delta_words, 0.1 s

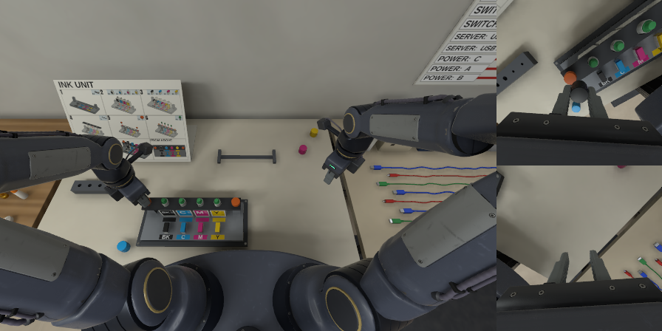R 245 573 334, 0 100 0, 73 0 69, 35. L -303 596 270, 0 100 0, 76 0 -64, 28. Base. Head 0 57. Camera 1546, 0 84 54, 100 0 0

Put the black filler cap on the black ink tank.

R right 0 L right 38 down 1 away 14 ccw 7 close 28 B500500500
